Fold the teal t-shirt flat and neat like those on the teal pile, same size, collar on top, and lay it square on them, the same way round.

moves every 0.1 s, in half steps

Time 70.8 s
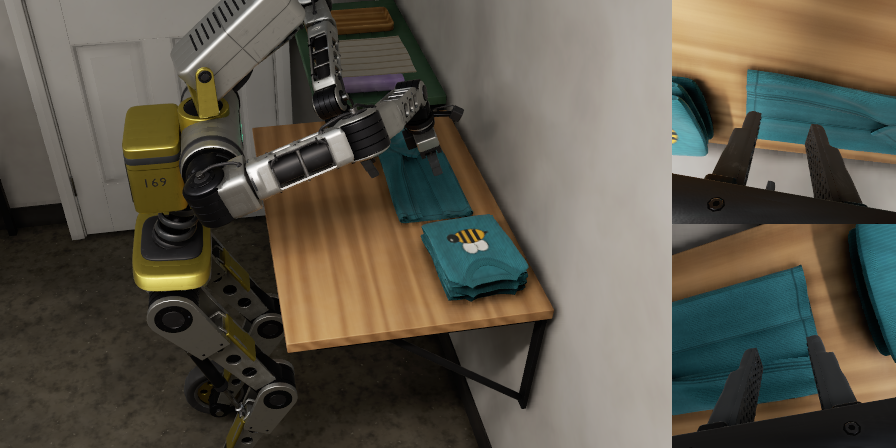C539 R557769627533594512516507402038e512701556 L521769625545588513484493599038e484690682

B501500510
R502500496
L500500498 B502500499
B504500499
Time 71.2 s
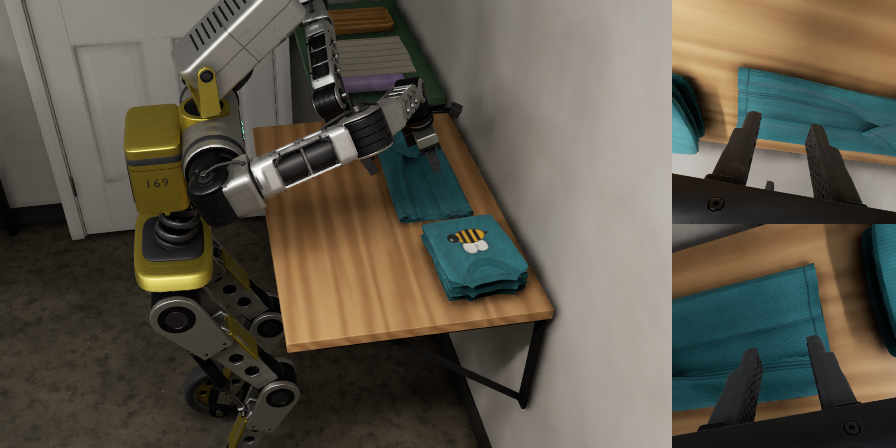C539 R557769629533594513518507402038e514701557 L520769627545588514482493598038e483690683

B505500500
B507500501
B508500501
B509500500
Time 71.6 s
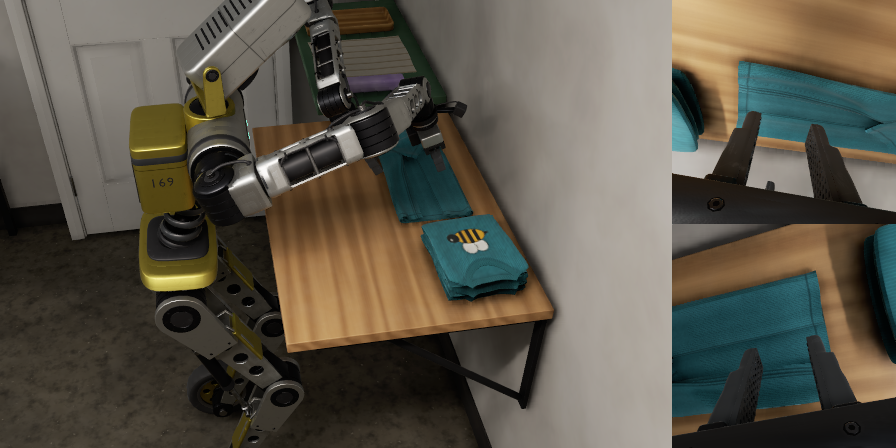C539 R559768630533594513518507402038e517701557 L523769627545588514482493598038e486690683

B509500500
B510500500
B510500500
B510500500
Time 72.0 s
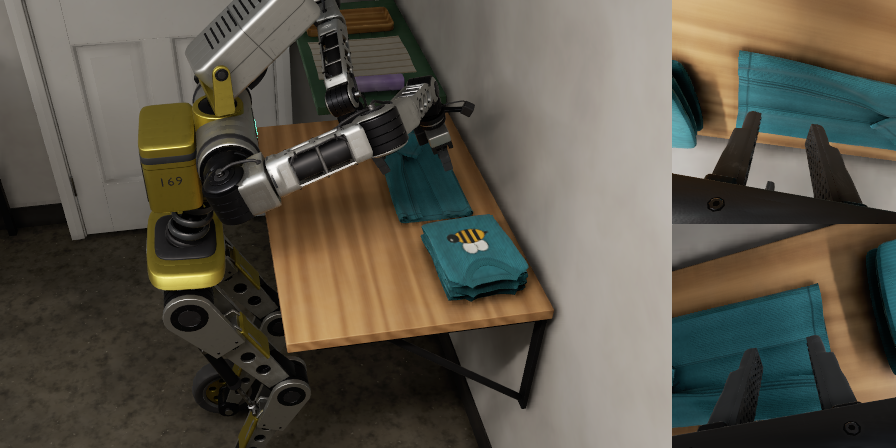C539 R564769630533594513518507402038e521701558 L528769628545588514482493598038e490690684

B509500500
B508500500
B506500500
B505500500
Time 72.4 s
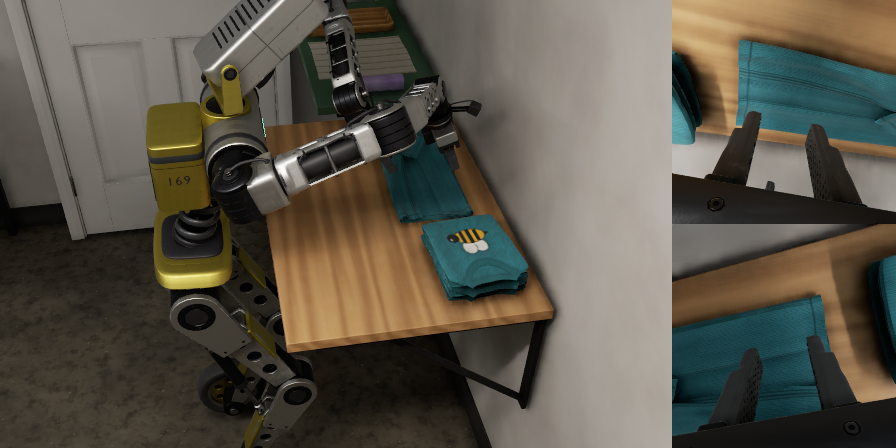C539 R568769631532594513518507402038e524701559 L531769628545588514482493598038e493690685

B504500500
hold
hold
hold
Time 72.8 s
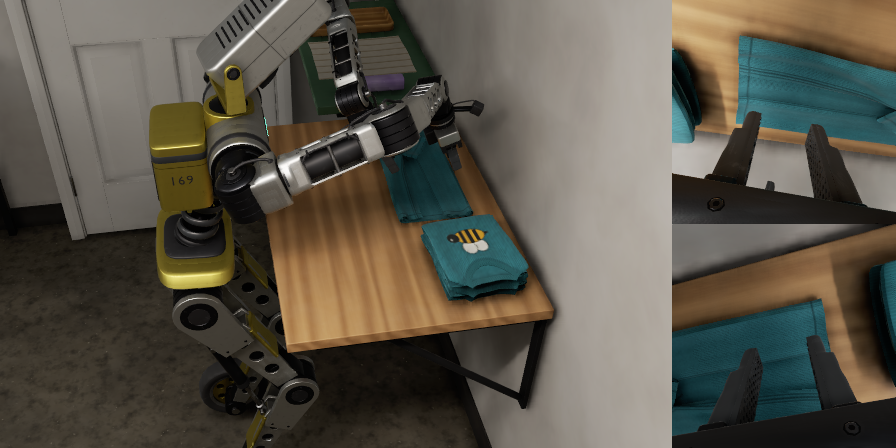C539 R569769631533594513518507402038e525701559 L532769629545588514482493598038e494690685

hold
hold
hold
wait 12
R508508496 L506506492500500502500
